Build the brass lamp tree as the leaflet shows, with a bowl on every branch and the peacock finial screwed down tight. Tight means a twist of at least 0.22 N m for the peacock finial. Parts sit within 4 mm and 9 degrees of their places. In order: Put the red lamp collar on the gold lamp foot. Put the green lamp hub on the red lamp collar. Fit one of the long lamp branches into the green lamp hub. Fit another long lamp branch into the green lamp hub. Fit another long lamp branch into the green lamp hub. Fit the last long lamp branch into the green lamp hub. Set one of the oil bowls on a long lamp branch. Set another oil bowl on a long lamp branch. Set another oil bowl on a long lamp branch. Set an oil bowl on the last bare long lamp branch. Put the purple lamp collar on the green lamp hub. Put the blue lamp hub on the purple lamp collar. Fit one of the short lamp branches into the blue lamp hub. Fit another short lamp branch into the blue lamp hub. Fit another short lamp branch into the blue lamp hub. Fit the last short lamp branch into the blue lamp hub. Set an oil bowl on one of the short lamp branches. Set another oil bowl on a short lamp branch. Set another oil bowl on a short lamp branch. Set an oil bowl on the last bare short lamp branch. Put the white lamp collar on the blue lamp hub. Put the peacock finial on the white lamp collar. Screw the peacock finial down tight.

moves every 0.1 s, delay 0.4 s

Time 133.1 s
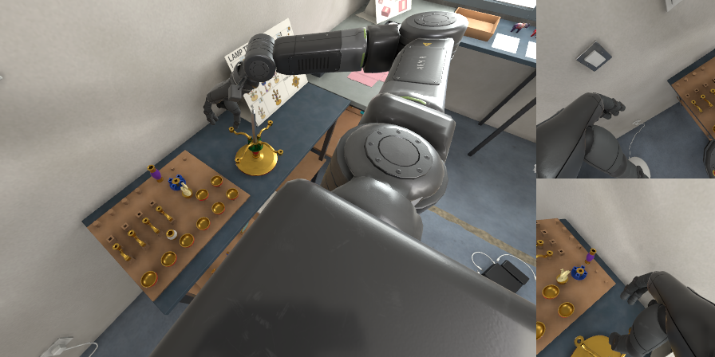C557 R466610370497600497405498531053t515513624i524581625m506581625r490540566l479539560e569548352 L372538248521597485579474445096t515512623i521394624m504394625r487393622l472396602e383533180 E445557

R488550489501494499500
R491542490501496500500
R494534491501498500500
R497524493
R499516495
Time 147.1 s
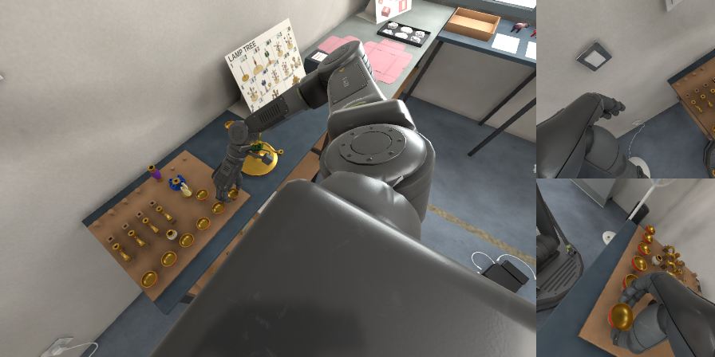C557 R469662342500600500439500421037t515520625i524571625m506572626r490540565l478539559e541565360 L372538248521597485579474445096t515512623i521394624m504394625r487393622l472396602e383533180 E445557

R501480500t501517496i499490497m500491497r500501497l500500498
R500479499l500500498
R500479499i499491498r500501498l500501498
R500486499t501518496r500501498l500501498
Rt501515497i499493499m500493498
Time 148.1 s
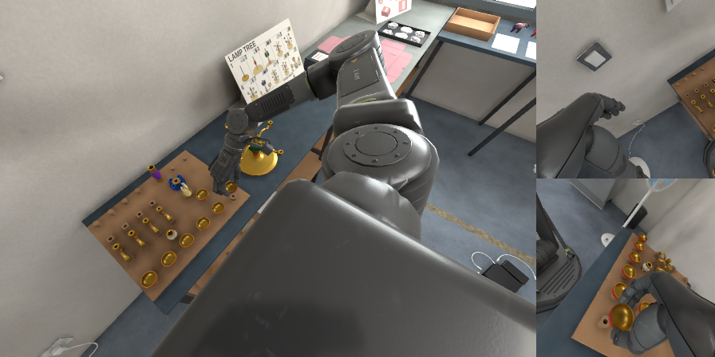C557 R469651342500600500439500421036t515520624i524570626m506571626r490542557l478541551e545560361 L372538248521597485579474445096t515512623i521394624m504394625r487393622l472396602e383533180 E445557

R502492500
R505486502e506490500
R512482508e513490498
R521481514e520488496
R531481522499500500500e529490492
R538478527
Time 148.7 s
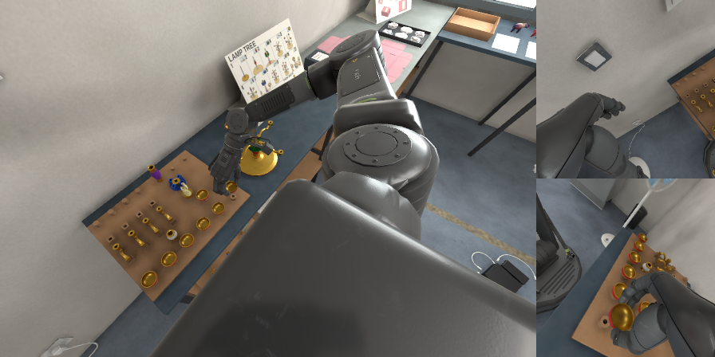C557 R469650342500600500439500421035t515520624i524570625m507571626r490543556l478542551e546560360 L372538248521597485579474445096t515512623i521394624m504394625r487393622l472396602e384533180 E445557

R545476532499500499500
R547474534t501517496i499491498m500492497
R547474535t501519496m500491497
R544475533t501521495i498489498m499490497
R538478528t502521495
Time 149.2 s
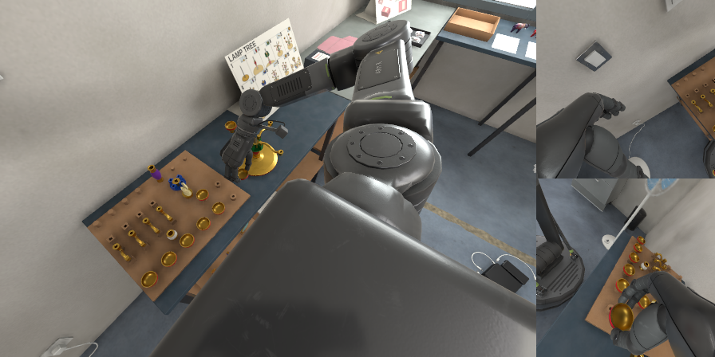C557 R480641350500600500439499421035t515520624i524570625m507571626r490543556l478542551e557554358 L372538248521597485579474445096t515512623i521394624m504394625r487393622l472396602e383533180 E445557

R531483523
R524492517
R517501512t502518496i499491497m500491497
R510509507t501515497i499492498m500493498
R504512503
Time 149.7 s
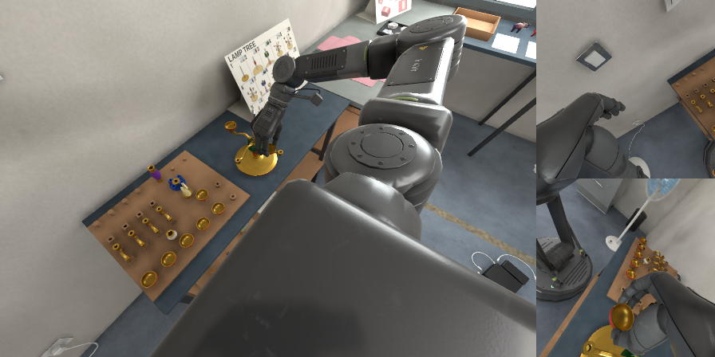C557 R502630367500600499439499421035t515520624i524570626m506571625r490543556l478542551e571549350 L372538248521597485579474445096t515512623i521394624m504394625r487393622l472396602e383533180 E445557

R501509500
R500503499500500499500
hold
hold
R499502499
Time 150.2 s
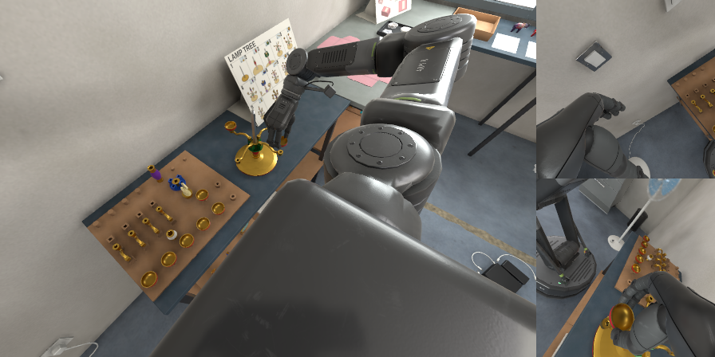C557 R510631373500600499439499421035t515520624i524570626m506571626r490543556l478542551e573549350 L372538248521597485579474445096t515512623i521394624m504394625r487393622l472396602e383533180 E445557

R498506499
R498508498
R499508499
R500506499
R500505499
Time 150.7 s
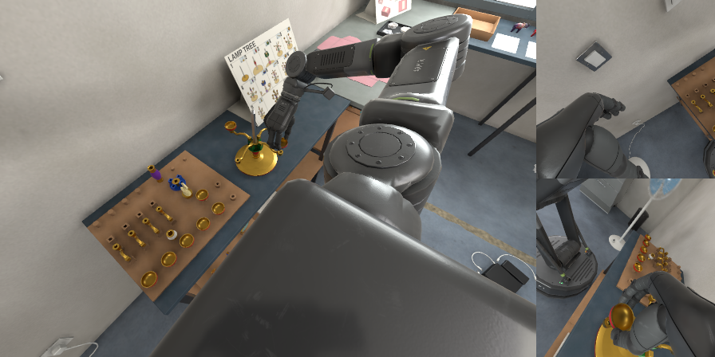C557 R510632373501600499439500421035t515520624i523570626m506571626r490543556l478542551e572549350 L372538248521597485579474445096t515512623i521394624m504394625r487393622l472396602e383533180 E445557

R500504498
R500504498
R500502499
hold
hold
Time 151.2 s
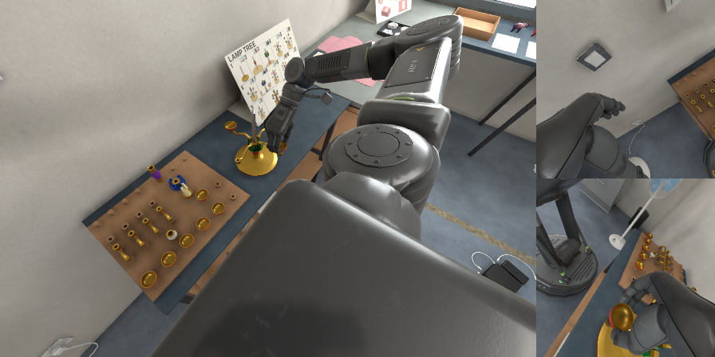C557 R509636373501600499439500421035t515520624i523570626m506571626r490543556l478542551e570550351 L372538248521597485579474445096t515512623i521394624m504394625r487393622l472396602e383533180 E445557

hold
R499500499
R500503499
R500504499
R500504499t501511498i500494499m500495499
Rt500504500i500498500m500498500
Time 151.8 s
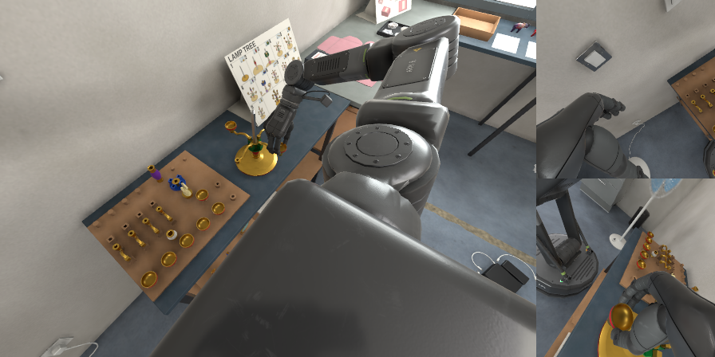C557 R510638373501600499439500421035t515520624i523570626m506571626r490543556l478542551e570550351 L372538248521597485579474445096t515512623i521394624m504394625r487393622l472396602e383533180 E445557

Rt500499500i500501500m500501500
Rt500499500
Rt500499500i500502500m500502500
Rt500498500i500502500m500503500
Rt500495500i500507500m500507500r500499501l500499501
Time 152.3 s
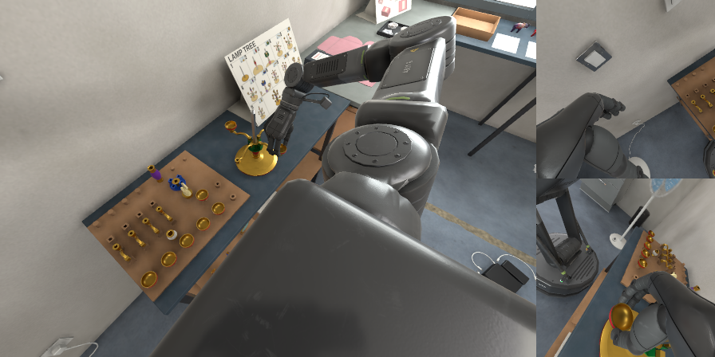C557 R510640373501600499439500421036t515520624i524571626m506571626r490543556l478542551e569551352 L372538248521597485579474445096t515512623i521394624m504394625r487393622l472396602e383533180 E445557

Rt500494500i500508500m500507500r501497503l500500503
Rt500497500r500498506l500499504
Ri500502500l501497504
Rr500500503l501498504
Rm500500499r500500502l500500503
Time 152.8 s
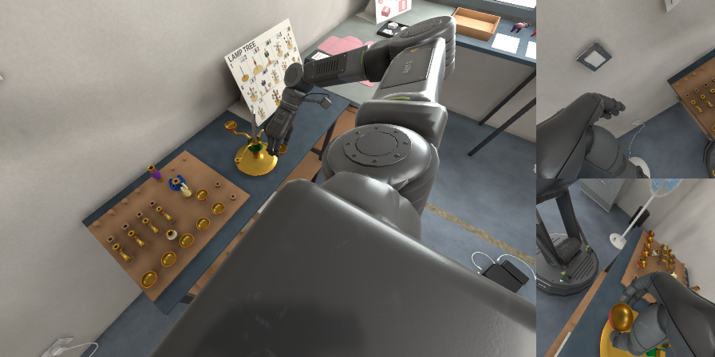C557 R510640373501600499439500421044t515516624i524575626m506576626r490542556l478542551e569551352 L372538248521597485579474445096t515512623i521394624m504394625r487393622l472396602e383533180 E445557

Rr500500502l500501503
Rr500500502l501500502
R500498499r500500502
R500491499r500500502
R499484499
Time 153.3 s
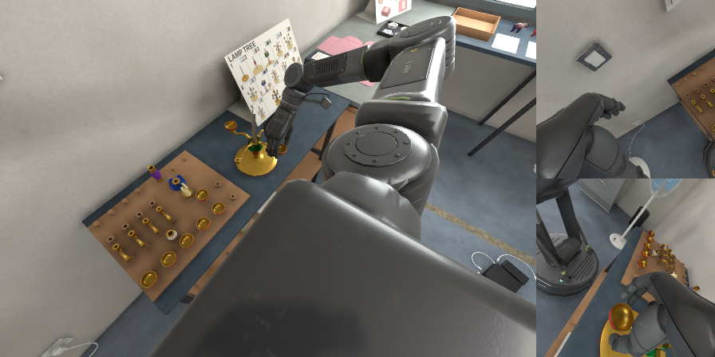C557 R510640373501600499439500421053t514513624i524580626m506580626r490540563l478539557e569551352 L372538248521597485579474445096t515512623i521394624m504394625r487393622l472396602e383533180 E445557

R495479497500499500500
R490479494500498500500t501499500i500501500m500501500
R478485489500495500500
R468493484500491500500
R455498478500485500500
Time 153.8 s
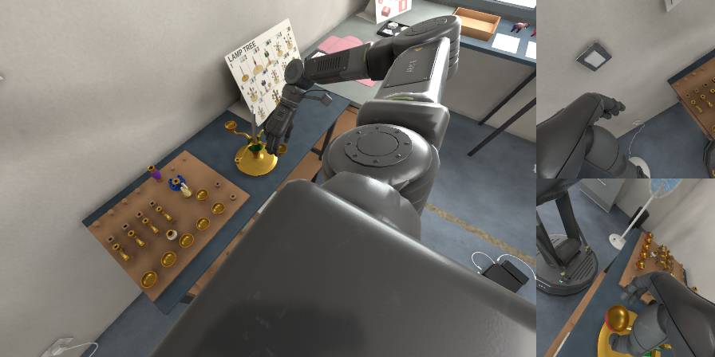C557 R509636373501600499439500421052t514513624i524580626m506580625r490540566l479539559e570550351 L372538248521597485579474445096t515512623i521394624m504394625r487393622l472396602e383533180 E445557

R447499474500480500500e459508520
R440501471500474501500e443508523
R438504470500470501500
R437508469500468500500
R437512468501467500500
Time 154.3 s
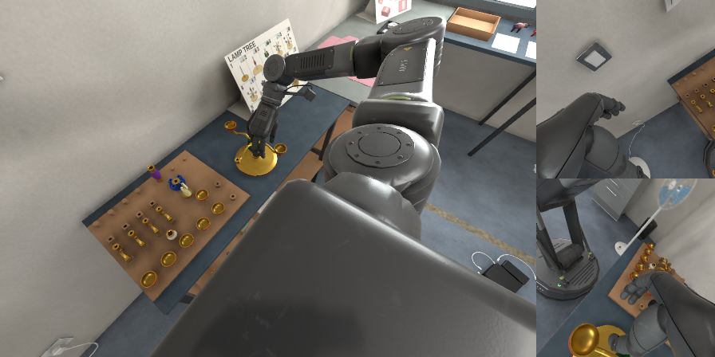C557 R495632366501600499452500412054t515512624i524581626m506581625r490540566l479539559e565551354 L372538248521597485579474445096t515512623i521394624m504394625r487393622l472396602e383533180 E445557

R438515469501468501500e419515501
R440517470500470501500e418515493
R447517473500476501500e427513487
R454517476500481501500
R465517482501488501500
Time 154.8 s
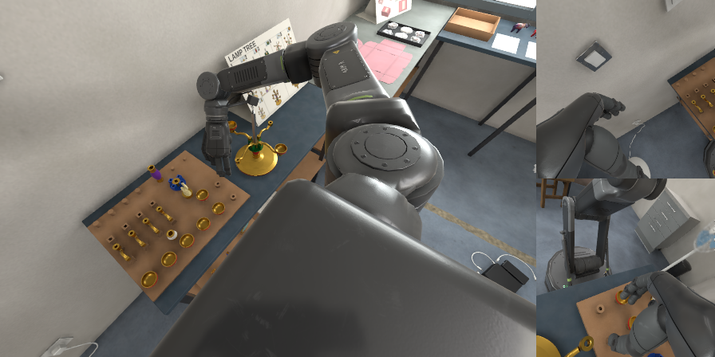C557 R464636351501600500503500400054t515512624i524581626m506581625r490540566l479539559e532557363 L372538248521597485579474445096t515512623i521394624m504394625r487393622l472396602e384533180 E445557

R475518487501492500500
R488518494
R497516498500499501500
R502511500
hold
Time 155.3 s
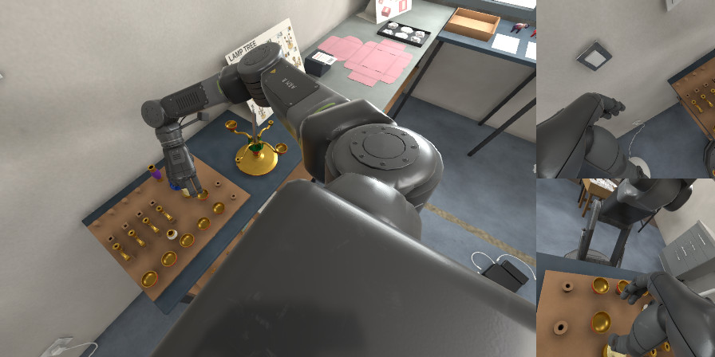C557 R441645340500600500537500407054t515512624i524581626m506581625r490540566l479539559e499564356 L372538248521597485579474445096t515512623i521394624m504394625r487393622l472396602e384533180 E445557

hold
hold
hold
hold
R501499500
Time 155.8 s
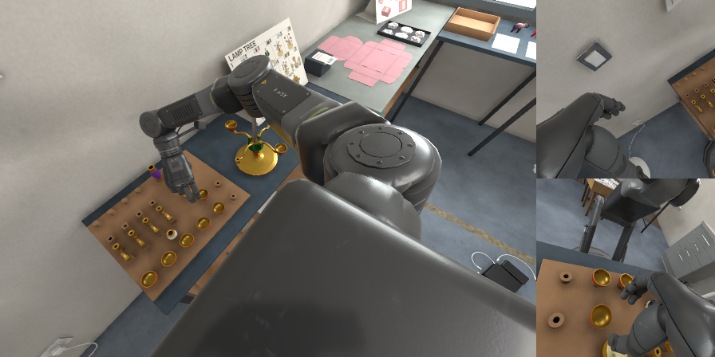C557 R439650339500600500538500408054t515512624i524581626m506581625r490540566l479539559e494568353 L372538248521597485579474445096t515512623i521394624m504394625r487393622l472396602e384533180 E445557

hold
R502499500
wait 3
R505506502
R509513503
R511520504
R509522503t500503500i500497500m500498500
R506521502t500505500i500495500m500495500e496510494
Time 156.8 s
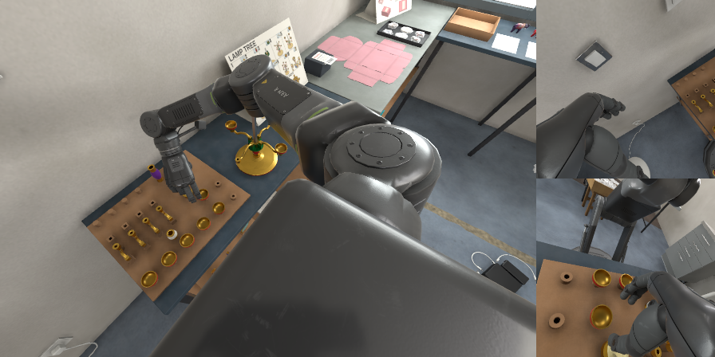C557 R439650339500600500538500408054t515512624i524581626m506581625r490540566l479539559e494568353 L372538248521597485579474445096t515512623i521394624m504394625r487393622l472396602e384533180 E445557

R503516501t500505500i500495500
R501508500t500505500i500494500m500495500
Rt500504500i500494500m500496500
Rt500504500i500493500m500496500
Rt499504500i500493500m500496500
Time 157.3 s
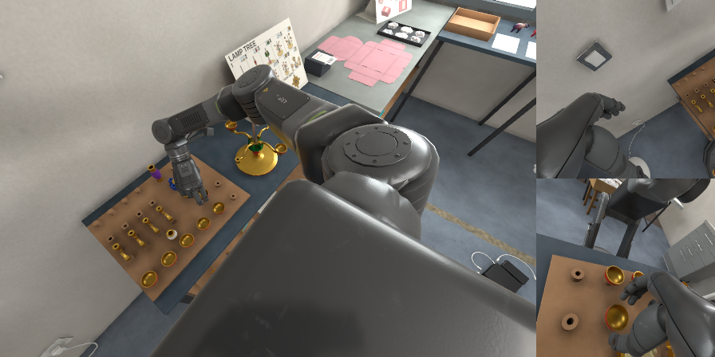C557 R443660341500600500538500408049t515515624i524578626m506579625r490540566l479539559e495573352 L372538248521597485579474445096t515512623i521394624m504394625r487393622l472396602e384533180 E445557

Rt499499500i500499499m500496500
Rt500503499i499496499m500499500
Rt501512498i499492498m500496499r500501498l500500498
R500498500t502520496i499489498m500493498r500500497
R501493500t502515497i499491498m500494498r500500497l501500497
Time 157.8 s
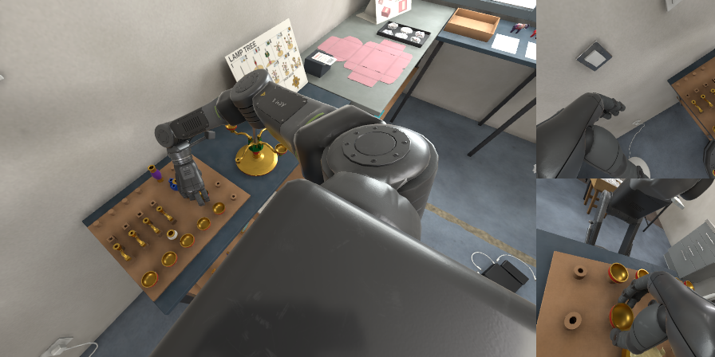C557 R443662341500600500538500408037t515519625i524571626m506573625r490540566l479539559e494575351 L372538248521597485579474445096t515512623i521394624m504394625r487393622l472396602e384533180 E445557

R501487499r500500497
R501483500r500500497l501501498
R501480499r500500497l500500498
R501479499
R501479499i498491498r500501497l500500498
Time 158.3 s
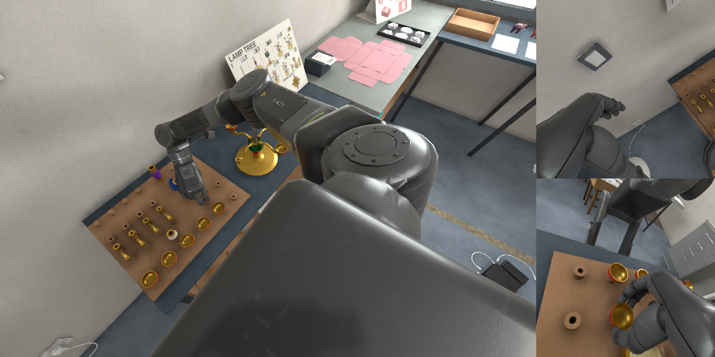C557 R443662341500600500538500408035t515521624i525570626m506572625r490540563l479539557e495574351 L372538248521597485579474445096t515512623i521394624m504394625r487393622l472396602e384533180 E445557

R501486500
Rr500501498l500501498
hold
Rr500501498l500501498
hold
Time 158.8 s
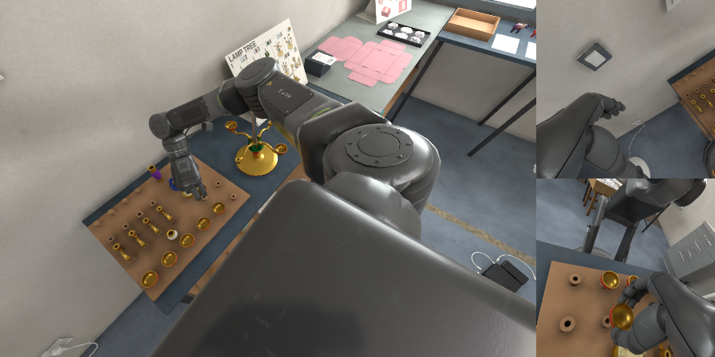C557 R443653341500600500538500408035t515521624i524570626m506571625r490540559l479540554e498569354 L372538248521597485579474445096t515512623i521394624m504394625r487393622l472396602e384533180 E445557

R502495500
R503489501r499502499l500501500e502492503
R508482505500503500500e510488507
R517480511500509500500e523486512
R528477519500518500500e542485516
R536474526500527500500e559483516
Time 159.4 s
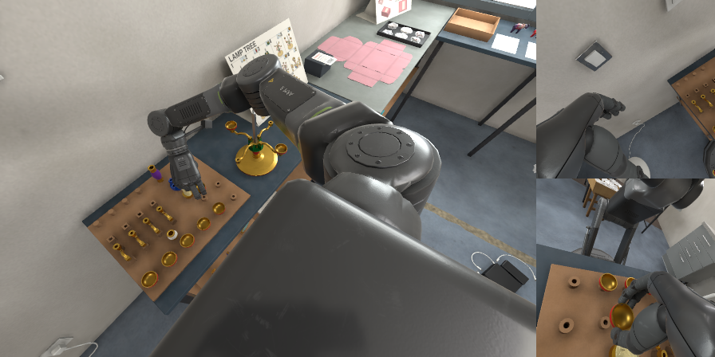C557 R444650341500600500538500408035t515521624i524570626m506571625r490542556l478541551e498569355 L372538248521597485579474445096t515512623i521394624m504394625r487393622l472396602e384533180 E445557

R541470530499534501500e570481513
R543470531499537501500e573481507
R540472529500535501500e567483501
R534475524500528501500t502515497i499490498m500494498
R526483518500519500500t502517496i499489497m500493497
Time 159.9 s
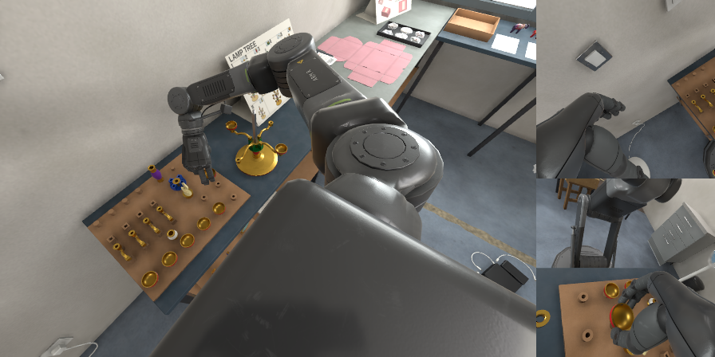C557 R455640350500600500511500401035t515521624i524570626m506571625r490543555l478542551e514562361 L372538248521597485579474445096t515512623i521394624m504394625r487393622l472396602e384533180 E445557

R520494514500511500500t502519495i499488497m500492497
R513504509t502520495
R508511505500501500500
R503510501
R501506499
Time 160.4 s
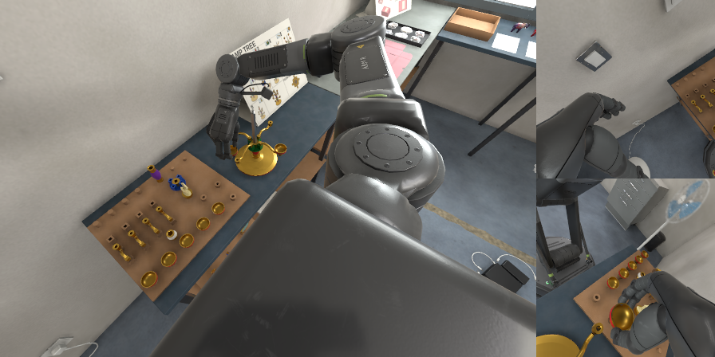C557 R471629362498600500464500407034t515521624i524570625m506571625r490543555l478542551e543554362 L372538248521597485579474445096t515512623i521394624m504394625r487393622l472396602e383533180 E445557

hold
hold
hold
hold
hold
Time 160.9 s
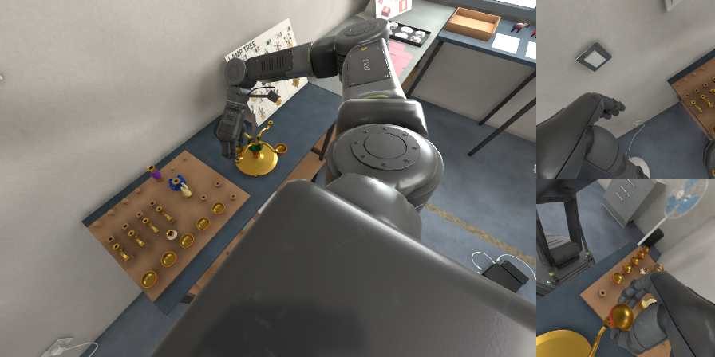C557 R474633364498600500462500407034t515521624i525569625m506571625r490543555l478542551e546555361 L372538248521597485579474445096t515512623i521394624m504394625r487393622l472396602e383533180 E445557

hold
R500498498
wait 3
R500503500500500499500
R499507500
R499509499500500499500
R500508499
R501506499
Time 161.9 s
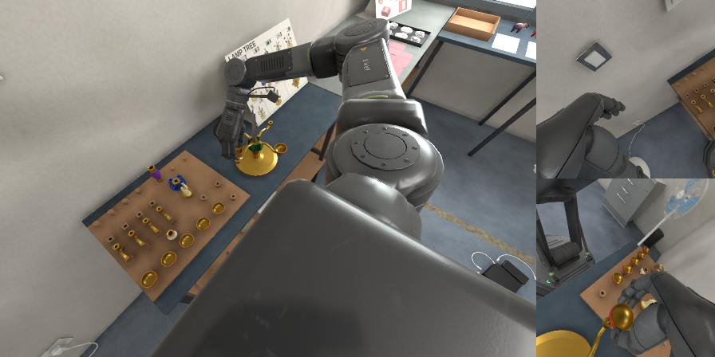C557 R474632364498600500462500407034t515521624i525569625m506571625r490543555l478542551e546555361 L372538248521597485579474445096t515512623i521394624m504394625r487393622l472396602e383533180 E445557

R501505499
hold
hold
hold
R500501499
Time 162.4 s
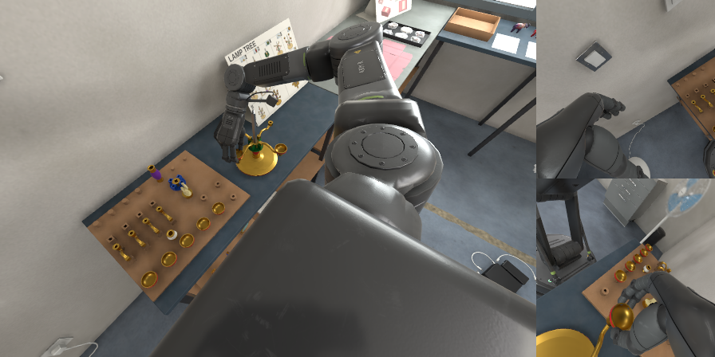C557 R474637364500600500462500407034t515521624i525569625m506571625r490543555l478542551e544556361 L372538248521597485579474445096t515512623i521394624m504394625r487393622l472396602e384533180 E445557

R500503499
R501504498
R501503498t502515497i498491498m500494498
Rt501505499i499497499m500498499
R500500499t500499500i500501500m500501500
Rt500499500i500501500m500501500
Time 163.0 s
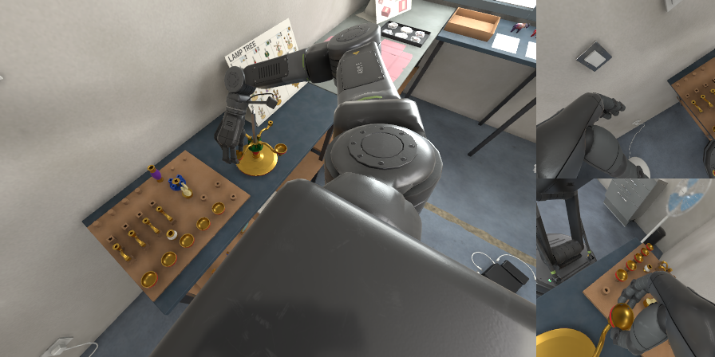C557 R473638364500600500462500407034t515521624i525569625m506571625r490543555l478542551e543557361 L372538248521597485579474445096t515512623i521394624m504394625r487393622l472396602e383533180 E445557

Rt500499500i500502500m500502500
Rt500498500i500502500m500502500
Rt500495500i500507500m500506500r500499501l500499501
Rt500494500i500508500m500506500r500499502l500500503
Rt500496500r500498506l500499504
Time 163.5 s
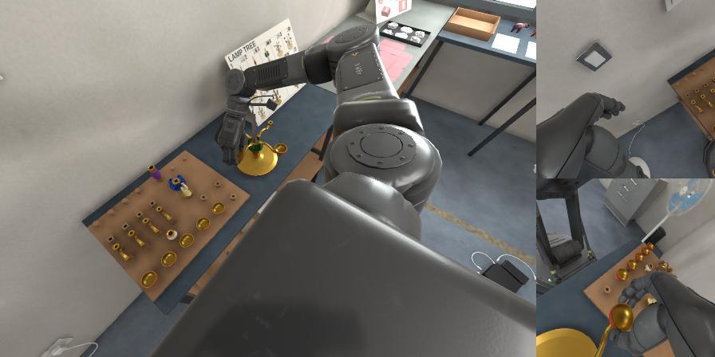C557 R473640364499600500462500407038t515519624i525571626m506572625r490543555l478542551e543558361 L372538248521597485579474445096t515512623i521394624m504394625r487393622l472396602e383533180 E445557

Ri499503500r500499504l501498506
Rm500501501r500499506
Rr500499505l501500502
Rr500499503l501500502
Rr500500502
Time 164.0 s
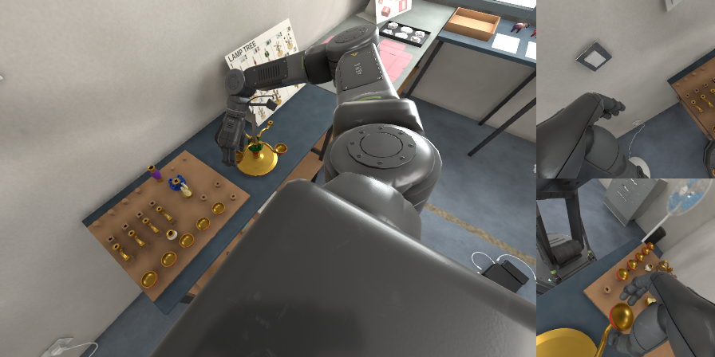C557 R473640364500600500462500407051t515513624i524580626m506579625r490542559l478541554e543558361 L372538248521597485579474445096t515512623i521394624m504394625r487393622l472396602e383533180 E445557

R501497499
R501492499
R500485498
R498480496
R496479492500499500500m500501500
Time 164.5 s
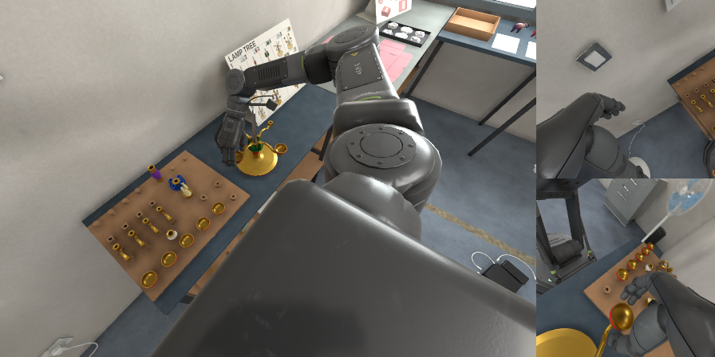C557 R473640364500600500462500407053t515513624i524581626m506580626r490540566l479540559e543558361 L372538248521597485579474445096t515512623i521394624m504394625r487393622l472396602e383533180 E445557

R492485484500497499500e498492501
R487493475500494499500
R481503466500490500500
R478511460500486500500
R474517454500481500500
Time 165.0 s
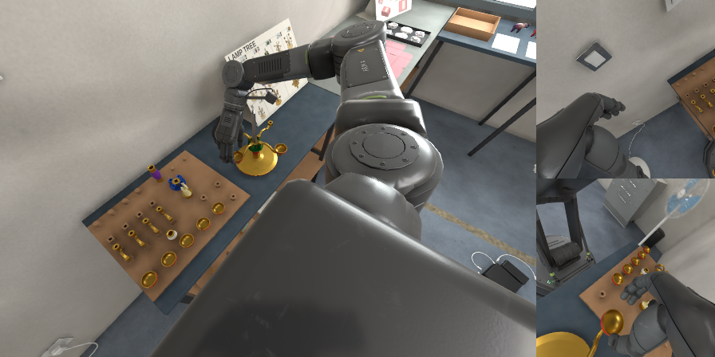C557 R472632363499600500463500407053t515513624i524581626m506581626r490540566l479540559e544556361 L372538248521597485579474445096t515512623i521394624m504394625r487393622l472396602e383533180 E445557

R473521451500479500500e456513501
R475521454500481500500e456512499
R478520459499485500500e460511497
R485520468500490500500
R491519478500495501500
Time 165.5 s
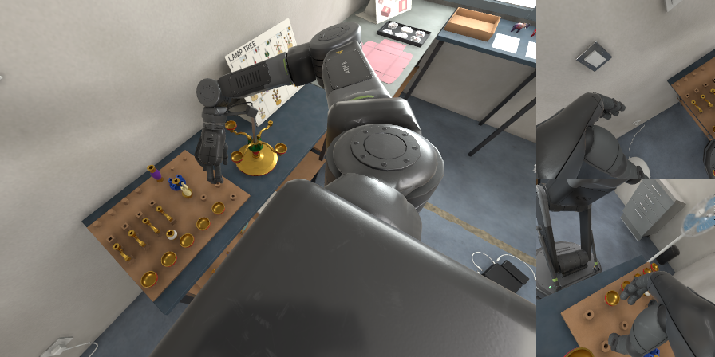C557 R462637344500600500485500401053t515513624i524581626m506581626r490540566l479540559e534557362 L372538248521597485579474445096t515512623i521394624m504394625r487393622l472396602e383533180 E445557

R498518488
R502515495
R503508499
R502503499
hold
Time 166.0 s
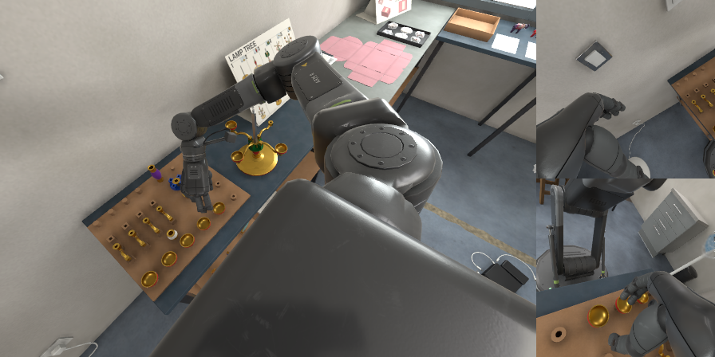C557 R454647328500600500504500400053t515513624i524581626m506581626r490540566l479540559e517563361 L372538248521597485579474445096t515512623i521394624m504394625r487393622l472396602e384533180 E445557

hold
R505505500
R510512501
R512520501
R510523500t500503500i500497500m500497500
R506521500t500505500i500495500m500495500
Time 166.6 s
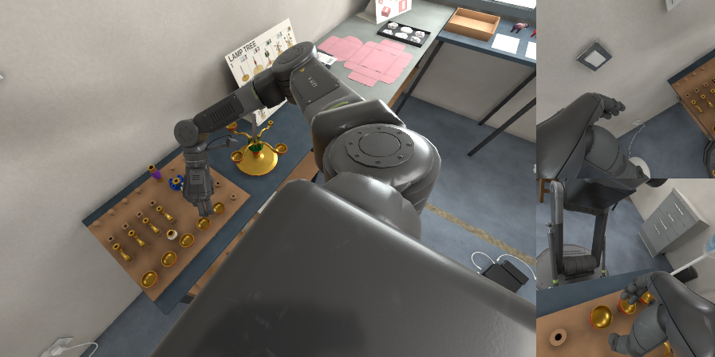C557 R454651328500600500504500400053t515513624i524581626m506581626r490540566l479540559e516566361 L372538248521597485579474445096t515512623i521394624m504394625r487393622l472396602e384533180 E445557

R503516500500499500500t500505500i500495500m500495500
R501508499t500504500i500495500m500494500
Rt500504500i500494500m500494500
Rt500504500i500494500m500494500
R501499500t500504500i500494500m500494500
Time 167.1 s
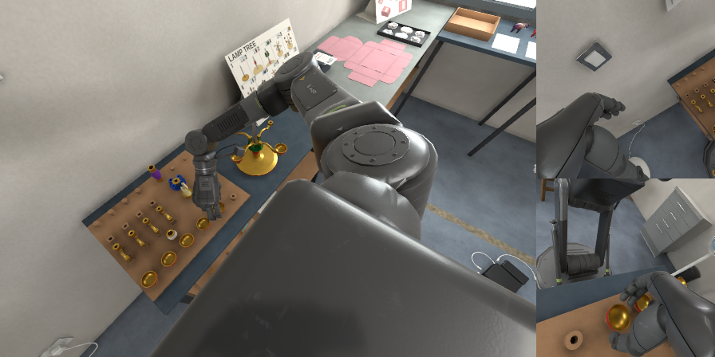C557 R458660328500600500504500400046t515516624i524577626m506577626r490540566l479540559e518570360 L372538248521597485579474445096t515512623i521394624m504394625r487393622l472396602e384533180 E445557

Ri500498499m500498499
Rt501512498i499495499m500495498r500500498l500500498
Rt501519496i499492498m500492497r500500497
R501498500t501520495i499490498m500491497r500500497l501500497e498496501
R501493500t501521495i499488497m500488496r500500497
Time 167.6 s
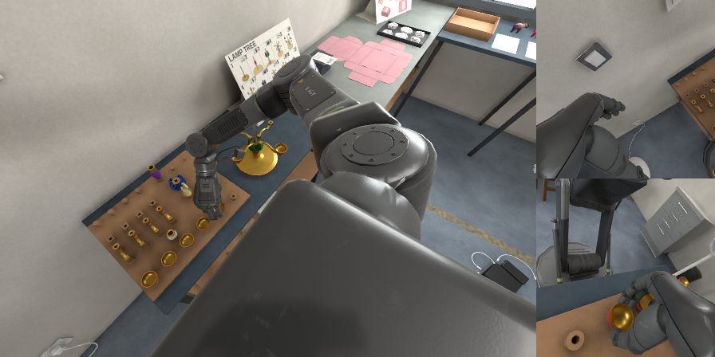C557 R459662328500600500505500400037t515519625i524571626m506571626r490540566l479540559e517571359 L372538248521597485579474445096t515512623i521394624m504394625r487393622l472396602e384533180 E445557

R500487499r500500497l501501498
R501483499r500500497l500500498
R501480499t502520495r500500497l500500498
R500479500
R500479500r500501497l500501498
